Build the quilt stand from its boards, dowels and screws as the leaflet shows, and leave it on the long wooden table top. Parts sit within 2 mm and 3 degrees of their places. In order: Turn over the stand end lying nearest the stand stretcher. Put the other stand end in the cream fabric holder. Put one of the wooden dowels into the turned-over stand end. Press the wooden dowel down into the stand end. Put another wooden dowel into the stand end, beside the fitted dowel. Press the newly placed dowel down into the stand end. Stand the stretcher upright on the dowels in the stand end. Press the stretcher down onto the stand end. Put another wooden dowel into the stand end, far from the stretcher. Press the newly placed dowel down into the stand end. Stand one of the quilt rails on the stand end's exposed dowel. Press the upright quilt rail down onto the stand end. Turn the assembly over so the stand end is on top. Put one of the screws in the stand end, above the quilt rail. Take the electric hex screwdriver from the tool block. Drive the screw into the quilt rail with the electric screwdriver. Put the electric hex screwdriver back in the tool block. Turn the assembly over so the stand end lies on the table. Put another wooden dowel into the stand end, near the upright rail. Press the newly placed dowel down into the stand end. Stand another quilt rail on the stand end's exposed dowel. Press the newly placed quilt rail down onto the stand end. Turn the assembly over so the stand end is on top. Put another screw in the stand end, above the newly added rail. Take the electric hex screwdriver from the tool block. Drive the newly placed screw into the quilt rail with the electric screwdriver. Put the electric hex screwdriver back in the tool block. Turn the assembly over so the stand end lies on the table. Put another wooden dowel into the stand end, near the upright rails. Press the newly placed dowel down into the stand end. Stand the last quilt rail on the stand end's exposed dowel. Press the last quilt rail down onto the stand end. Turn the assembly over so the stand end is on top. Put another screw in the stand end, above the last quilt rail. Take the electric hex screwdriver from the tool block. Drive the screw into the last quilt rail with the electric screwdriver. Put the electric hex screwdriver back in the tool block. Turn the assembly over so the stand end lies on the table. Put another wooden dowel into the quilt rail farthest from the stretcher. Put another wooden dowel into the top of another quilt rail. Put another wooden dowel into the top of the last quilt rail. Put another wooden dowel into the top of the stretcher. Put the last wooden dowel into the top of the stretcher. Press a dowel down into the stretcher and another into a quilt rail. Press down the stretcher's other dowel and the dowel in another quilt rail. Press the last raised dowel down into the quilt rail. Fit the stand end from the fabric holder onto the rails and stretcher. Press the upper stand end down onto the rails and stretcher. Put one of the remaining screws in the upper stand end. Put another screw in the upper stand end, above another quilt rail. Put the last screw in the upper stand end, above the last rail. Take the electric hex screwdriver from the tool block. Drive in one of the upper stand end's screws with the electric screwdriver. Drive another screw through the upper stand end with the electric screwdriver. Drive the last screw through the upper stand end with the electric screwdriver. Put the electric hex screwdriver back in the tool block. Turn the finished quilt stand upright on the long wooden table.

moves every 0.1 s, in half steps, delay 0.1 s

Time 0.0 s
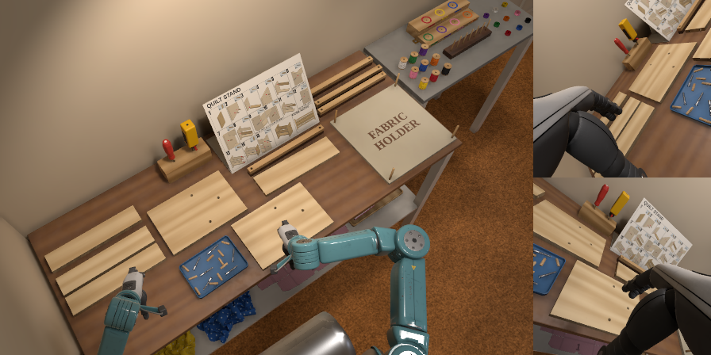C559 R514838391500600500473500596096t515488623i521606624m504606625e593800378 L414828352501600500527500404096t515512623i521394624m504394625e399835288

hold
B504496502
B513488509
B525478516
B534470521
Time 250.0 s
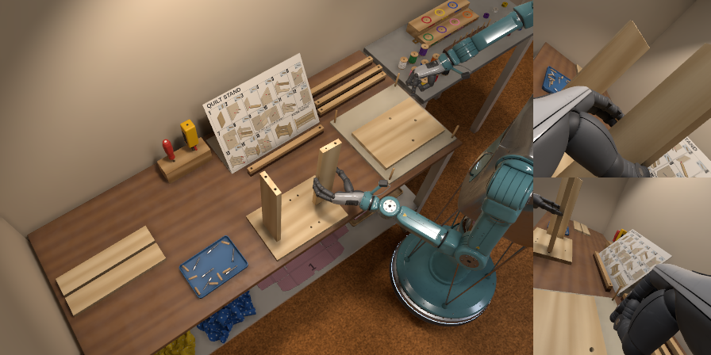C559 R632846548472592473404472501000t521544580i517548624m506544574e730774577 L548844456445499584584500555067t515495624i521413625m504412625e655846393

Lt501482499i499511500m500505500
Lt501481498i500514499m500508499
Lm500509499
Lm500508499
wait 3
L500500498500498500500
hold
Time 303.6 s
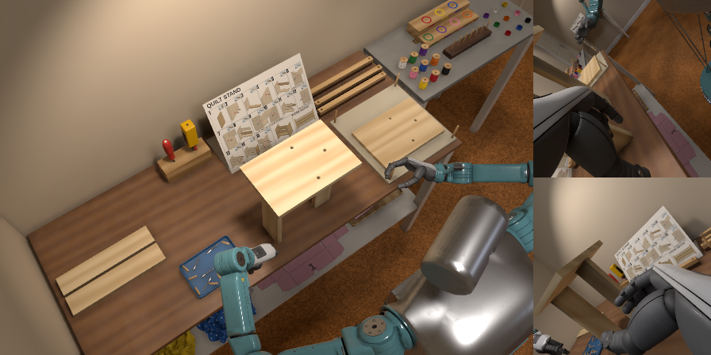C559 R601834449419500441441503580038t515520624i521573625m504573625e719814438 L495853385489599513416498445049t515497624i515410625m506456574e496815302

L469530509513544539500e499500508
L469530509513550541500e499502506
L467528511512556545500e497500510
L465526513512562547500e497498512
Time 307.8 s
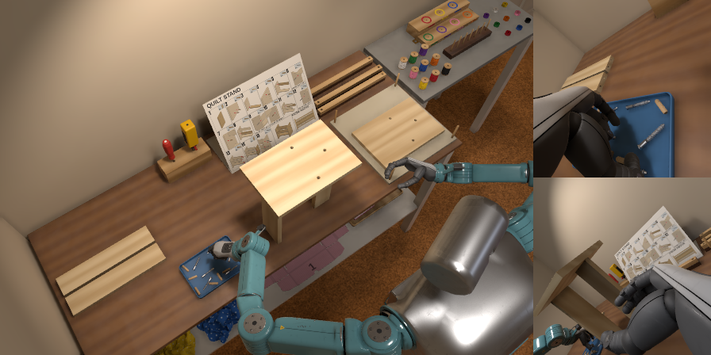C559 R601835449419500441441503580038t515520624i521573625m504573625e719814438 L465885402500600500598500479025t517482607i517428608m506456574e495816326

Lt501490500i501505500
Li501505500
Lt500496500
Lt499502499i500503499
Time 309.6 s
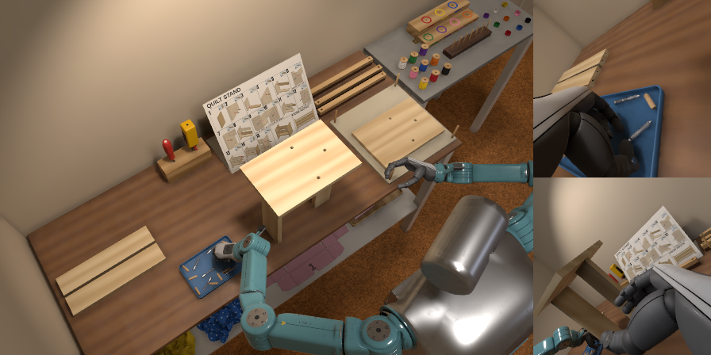C559 R601835449419500441441503580038t515520624i521573625m504573625e719814438 L466893403500600500599500483006t517468607i518438608m506457574e497820329

hold
L500502500
hold
hold
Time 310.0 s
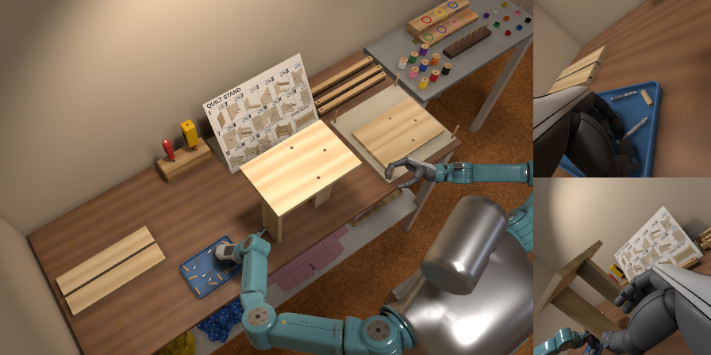C559 R601835449419500441441503580038t515520624i521573625m504573625e719814438 L466894403500600500599500483006t517468607i518438608m506457574e497820330

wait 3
L500502500i499500500
hold
hold
L500502500
Li500499500
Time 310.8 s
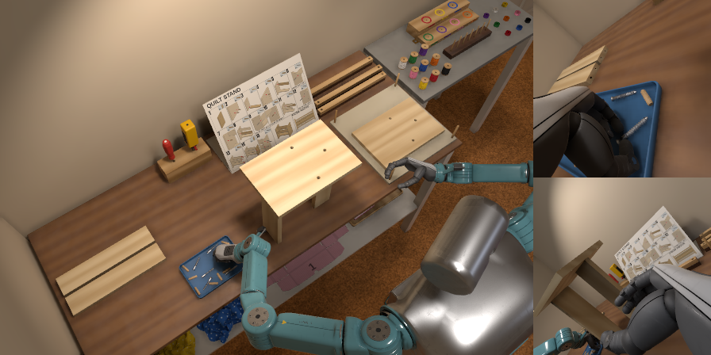C559 R601835449419500441441503580038t515520624i521573625m504573625e719814438 L466894403500600500599500483006t517468607i518438608m506457574e497820330

hold
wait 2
Lt500495500i500504500
L500502500
Li500505500
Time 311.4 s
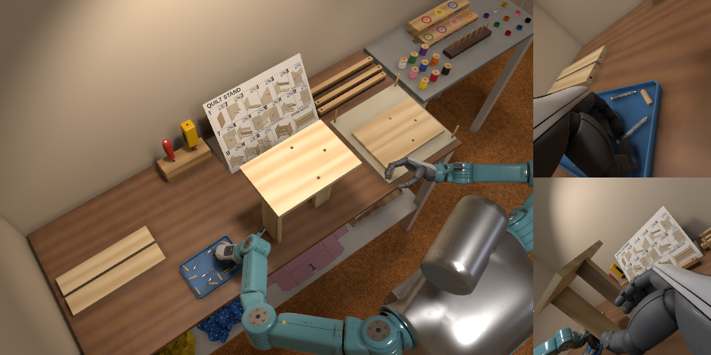C559 R601835449419500441441503580038t515520624i521573625m504573625e719814438 L466894403500600500599500483000t517464606i518441607m506457574e497820330

Li500505500
hold
L500504500t500499500i500505500
Lt500502500i500501500
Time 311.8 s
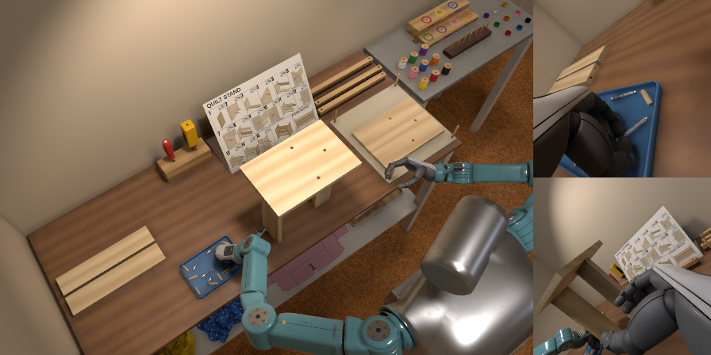C559 R601835449419500441441503580038t515520624i521573625m504573625e719814438 L466894403500600500599500483000t517463607i519445608m506457574e497820330

L500502500t501500498i501502499m500500498
Lt501499498m500500497
Lt500496498i500503499m500500497
Lt500497499m500500497
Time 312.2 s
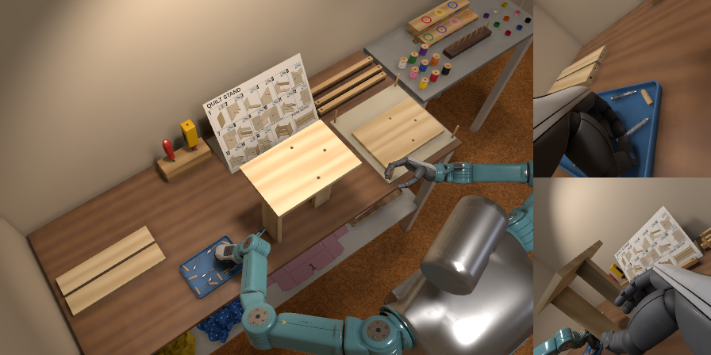C559 R601835449419500441441503580038t515520624i521573625m504573625e719814438 L466894403500600500599500483000t518463605i519446607m506457571e497820330

Lm500500497
Lm500500497
Lm500500497
Lm500500497
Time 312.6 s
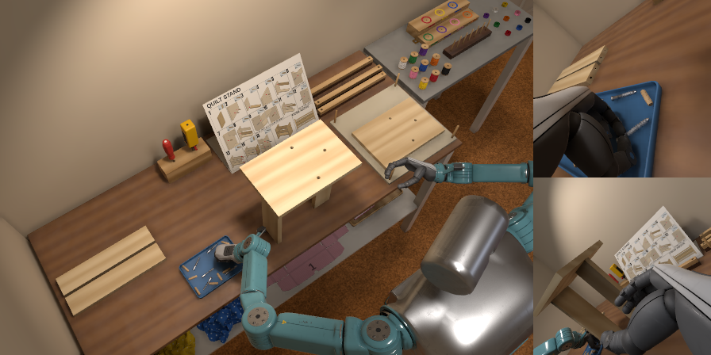C559 R601835449419500441441503580038t515520624i521573625m504573625e719814438 L466894403500600500599500483000t518463605i519446607m506457568e497820330

Lm500499498
L500498500m500499500
L500494500m500500502
L500486500
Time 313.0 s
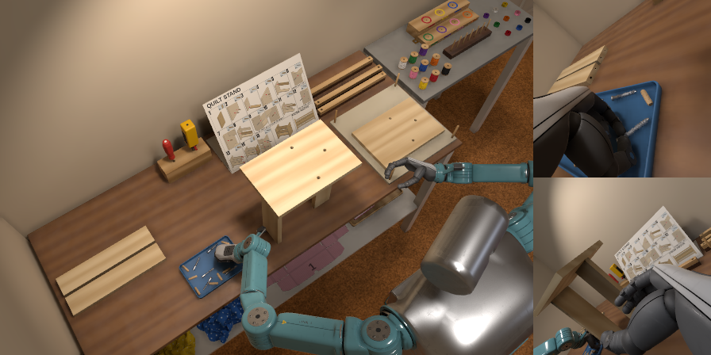C559 R601835449419500441441503580038t515520624i521573625m504573625e719814438 L466894403500600500599500483000t518463605i519446607m506456567e497820329

L500480500i501503499m500500502
L500478500
L500476500t500497499
L500476500m500500501
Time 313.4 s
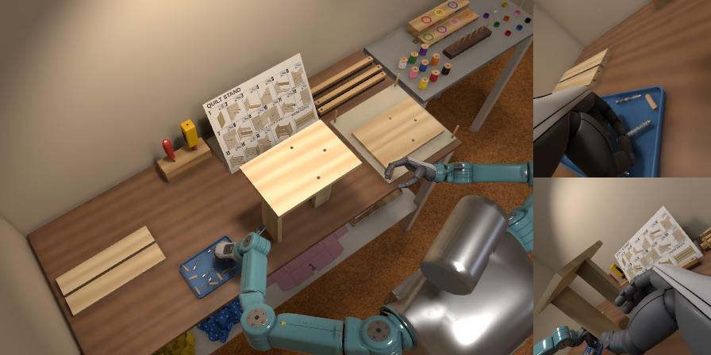C559 R601835449419500441441503580038t515520624i521573625m504573625e719814438 L466889403500600500599500483000t518463605i519446608m506456569e496818328

L500476500i500503498
Lt501496499i500504498
hold
L500500500t501495498m500500499
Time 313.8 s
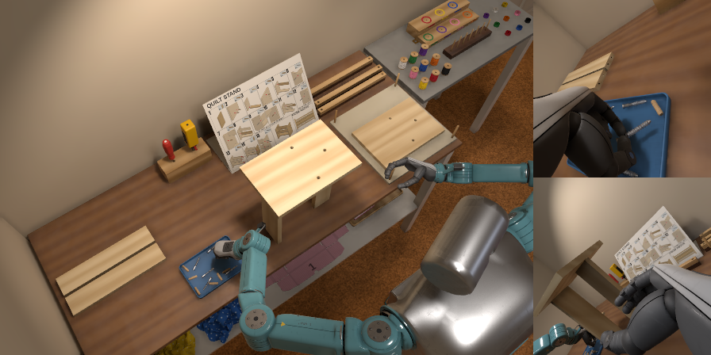C559 R601835449419500441441503580038t515520624i521573625m504573625e719814438 L466886403500600500599500483000t518462606i519446608m506456569e496817328

Li501505497
hold
R492494503502500500500 L501492492t501495498i501506497m500500499
R479488510504502498500 L500476478
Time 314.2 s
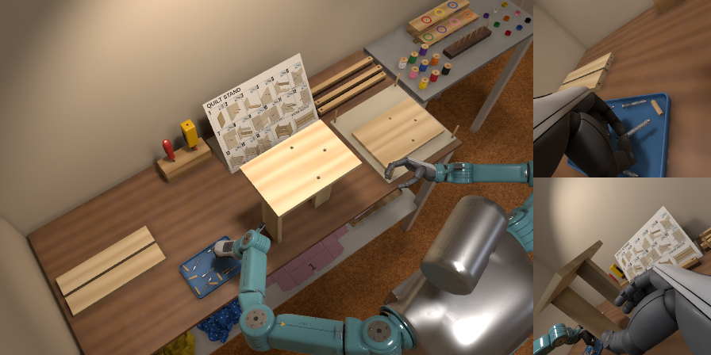C559 R600834449419500441441502580038t515520624i521573625m504573625e718814438 L466885402500600500599500483000t518462606i519447608m507456568e496816327

R462478517508504497500 L501456466500502498500t501493497i502507496m500500498
R450468524512506495500e468504527 L504438458502506498500
R439462529515508493500e457496536 L513418465506514497500t501492496i501508495
R433458532517508493500e448492542 L528402480510524497500
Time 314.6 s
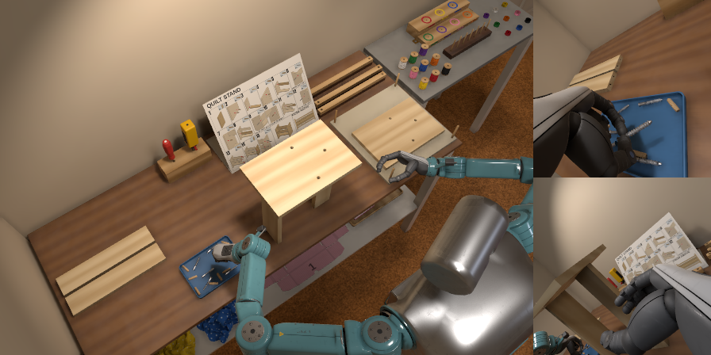C559 R590828454417508444444498583038t515520624i521573625m504573625e712815443 L467873395501600502598500478000t518462606i520447608m507456566e493810316

R429458532517508493500 L537394493512532495500t501491495i501509494m500500499
R429456534517508493500 L538392499513536493500
R435458531517508493500 L538390499515536493500t501490495i502510494m500499498
R446464525514506495500e447496528 L538390497514534495500
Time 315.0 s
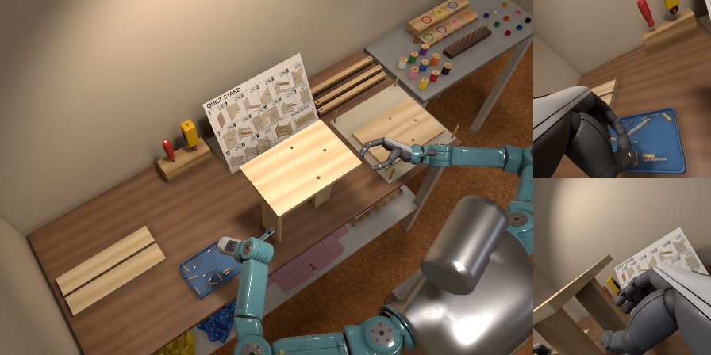C559 R574819461415519451448490585038t515520624i521573625m504573625e700813452 L476847394506599513588501453000t518462606i519447608m507455565e494802304

R460474519510506497500e460500519 L540390497514534495500t502489494i503511493m500499498
R473482514506504497500e473500512 L540392499515536493500
R485490507e485498507 L538392499515536493500
R494496503e496502502 L536392499514534495500
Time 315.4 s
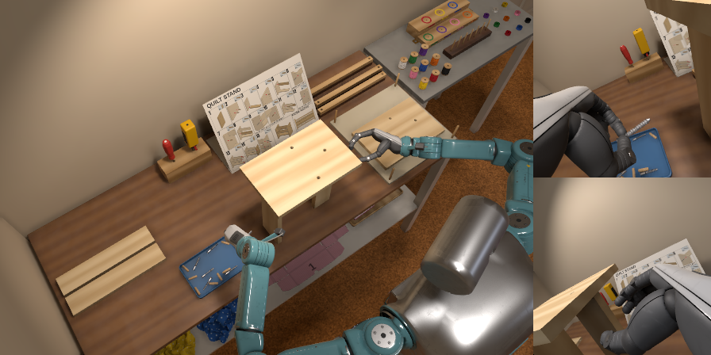C559 R569816464415523453450487585038t515520624i521573625m504573625e694813455 L484827394513597520575503434000t518462606i519447608m507455563e495797296

Re498502500 L538392499514534495500
L538390499514534495500
L536392499513536493500
L536392501513536493500
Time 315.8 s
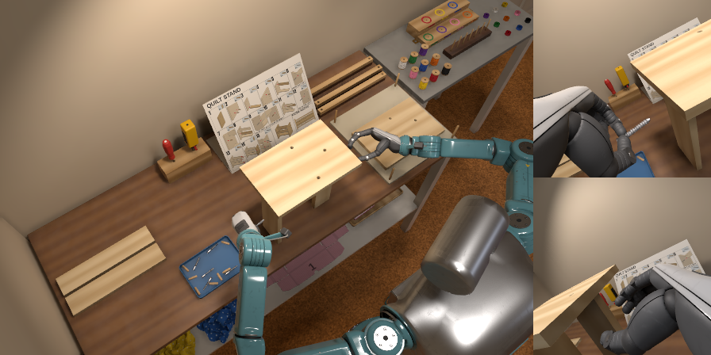C559 R569816464415522453450487585038t515520624i521573625m504573625e693813455 L492804394521594525557509418000t518462606i519447608m507455563e495792296

L538392501514534495500
L540392501514534495500
L540398503512534497500e497470534
L539408509512532503500
